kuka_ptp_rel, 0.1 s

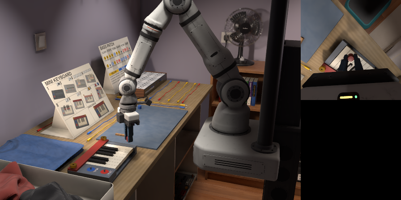R joints -16 28 128 -1 24 -29, 450 114 95, 0 -1 -100, -72 69 0, 18. Torso joints 518. Base. Camera -66 1389 718, 30 -90 -32, -95 -32 0

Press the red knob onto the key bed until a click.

PTP_REL {A1 -3.41, A2 1.03, A3 -2.27, A4 0.20, A5 1.07, A6 -2.83}
GRIP(0.2)
